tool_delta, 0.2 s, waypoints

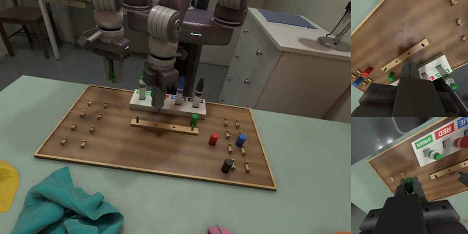R -153 335 548, 0 100 1, 94 1 -33, 21. L -10 360 466, -1 100 -1, -64 0 77, 5. Base. Camera 465, 8 66 75, 99 -12 0

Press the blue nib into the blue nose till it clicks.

R500500500500500500479 L474509449500499480495 B500500500
